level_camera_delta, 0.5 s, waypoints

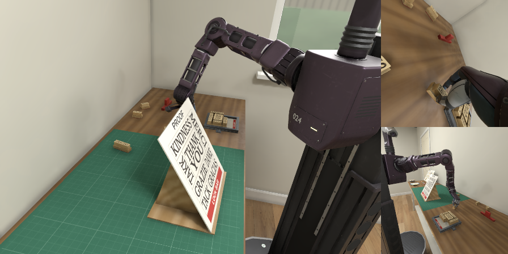R 30 523 1006, 34 94 4, -14 0 99, 5, tips 13 27 105, 13 53 106, 5 37 56, -8 34 50, -18 34 46. Base. Camera 1363, 3 48 88, 100 -7 0

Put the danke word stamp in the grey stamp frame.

R538458518500541500495t501506498i501494498m500500500r500500500l500500500 B500500500
